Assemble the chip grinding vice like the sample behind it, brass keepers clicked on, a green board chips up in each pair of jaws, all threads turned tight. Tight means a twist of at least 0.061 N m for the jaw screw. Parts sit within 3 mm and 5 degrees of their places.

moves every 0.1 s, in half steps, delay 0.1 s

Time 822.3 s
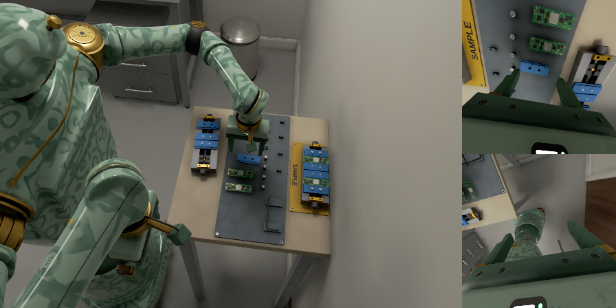C556 R461666312500600500487500401110e427624250 L513727404500600500402500518074e476676467

L505516497
L500510500
L498508500
L500506500
hold
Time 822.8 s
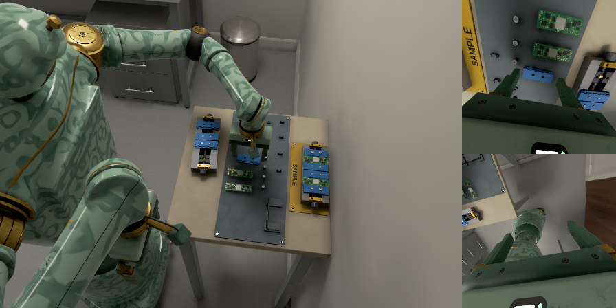C556 R461666312500600500487500401110e427624250 L514730404500600500402500518074e476678466

hold
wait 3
L498512502
L498526502
L498528502
L500522502
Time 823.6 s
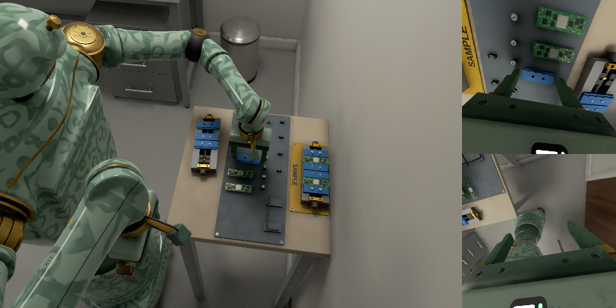C556 R461666312500600500487500401110e427624250 L514734404500600500402500518074e475680466

L500514500
L498506500500500500490
L498500500
hold
hold
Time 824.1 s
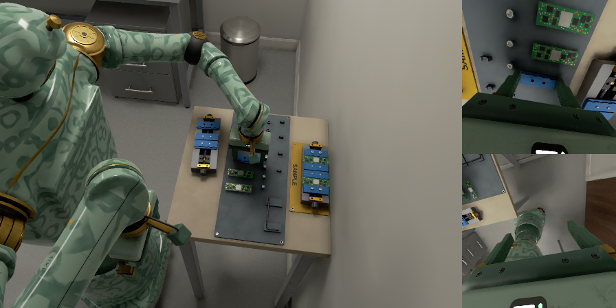C556 R461666312500600500487500401110e427624250 L514736404500600500402500518069e474681466

L500496500
L500480500
L498462500
L498450500
L496448501500502500500
L492458501500518500500
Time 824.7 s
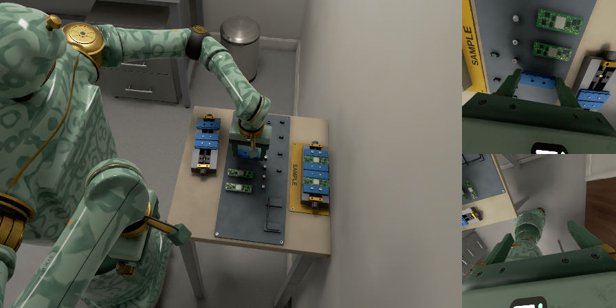C556 R461666312500600500487500401110e427624250 L513727404500600500402500518069e476676467

L486472502500536500500
L475482502500558500500
L469486503500576502500
L469490503500584502500e491518509
L471494504500586500500
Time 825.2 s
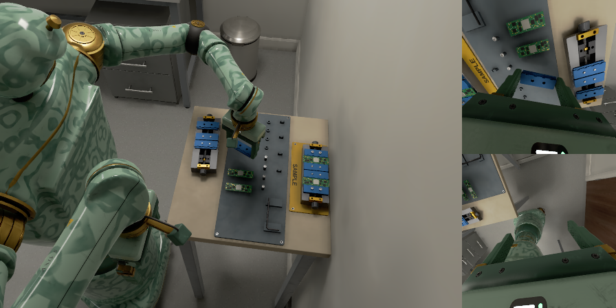C556 R461666312500600500487500401110e427624250 L507721405500600499428501570069e474676470

L471498504500588500500
L471498502500588500500
L473500502500588500500
L473500504500590500500
L473498504500588500500e488524502
